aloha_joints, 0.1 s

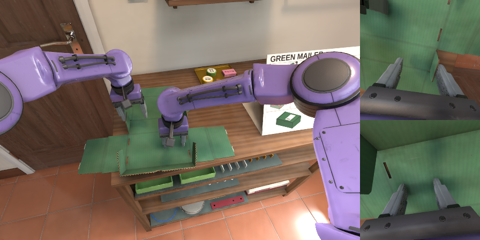R joints 117 12 51 91 -40 -70 81, 501 -36 15, 1 0 -100, 0 100 0, 55. L joints 128 -1 22 68 5 -72 42, 600 101 82, 0 -7 -100, 0 100 -7, 70. Torso joints 645. Base. Head -7 48. Camera 124 -10 560, 67 -9 -74, -13 -99 0
[2.231, -0.014, 0.390, 1.194, 0.089, -1.263, 0.730, 0.75, 2.046, 0.209, 0.881, 1.584, -0.703, -1.230, 1.409, 0.59, 0.645, 0.000, 0.000, 0.000, -0.131, 0.838]

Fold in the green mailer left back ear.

[2.192, -0.063, 0.403, 1.139, 0.105, -1.273, 0.759, 0.74, 2.018, 0.200, 0.870, 1.573, -0.723, -1.208, 1.403, 0.59, 0.644, 0.000, 0.000, 0.000, -0.131, 0.838]
